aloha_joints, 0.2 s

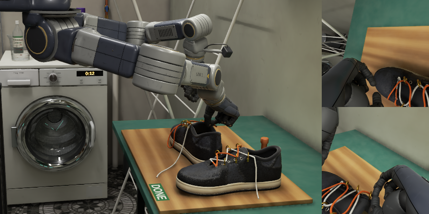R joints 44 82 -103 92 80 -31 37, 534 -59 106, -11 40 -91, 93 36 4, 0, tips 18 40 106, 21 50 107, 6 45 63, -10 42 56, -22 41 51. L joints 9 81 -77 74 65 -115 106, 490 49 153, -37 -15 -92, -57 -74 35, 5, tips 18 -33 106, 18 -61 108, 6 -43 72, -10 -41 65, -22 -39 58. Torso joints 583. Base. Camera 68 -1384 526, 22 94 -25, 98 -22 3
[0.157, 1.410, -1.341, 1.288, 1.131, -2.009, 1.846, 0.05, 0.018, -0.033, 0.106, 0.018, -0.061, 0.108, 0.006, -0.043, 0.072, -0.010, -0.041, 0.065, -0.022, -0.039, 0.058, 0.774, 1.437, -1.803, 1.610, 1.400, -0.549, 0.654, 0.00, 0.018, 0.040, 0.106, 0.021, 0.050, 0.107, 0.006, 0.045, 0.063, -0.010, 0.042, 0.056, -0.022, 0.041, 0.051, 0.583, 0.000, 0.000, 0.000]

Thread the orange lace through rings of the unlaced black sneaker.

[0.156, 1.411, -1.341, 1.283, 1.135, -2.012, 1.842, 0.05, 0.018, -0.032, 0.106, 0.018, -0.062, 0.108, 0.006, -0.043, 0.074, -0.010, -0.041, 0.065, -0.022, -0.039, 0.059, 0.773, 1.438, -1.802, 1.610, 1.400, -0.550, 0.655, 0.00, 0.018, 0.042, 0.105, 0.020, 0.048, 0.106, 0.006, 0.045, 0.062, -0.010, 0.043, 0.055, -0.022, 0.042, 0.050, 0.583, 0.000, 0.000, 0.000]
